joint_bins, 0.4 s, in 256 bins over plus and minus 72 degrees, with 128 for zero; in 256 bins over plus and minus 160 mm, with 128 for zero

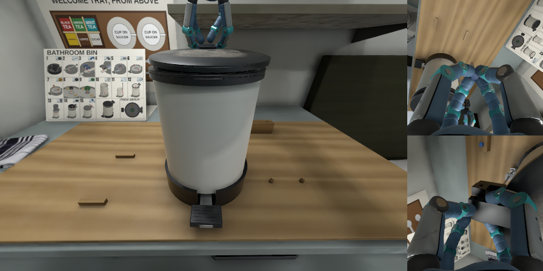R joints 100 27 -74 84 76 -86 -56, 532 -8 281, 44 0 -90, -63 71 -31, 23, tips 0 -9 115, 27 0 122, 0 27 122, -18 0 120. L joints 115 78 -85 111 -69 89 127, 421 271 387, 22 0 -98, 33 94 8, 5, tips 0 9 122, 10 0 122, 0 -10 122, -9 0 122. Torso joints 516. Base. Head 0 32. Camera 165 0 273, 85 0 -52, 0 -100 0

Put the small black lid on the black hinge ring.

129 127 131 123 133 125 123 15 128 128 128 128 128 128 128 128 128 128 128 128 128 128 128 128 128 128 128 0 128 128 128 128 128 128 128 128 128 128 128 128 128 128 128 128 128 128
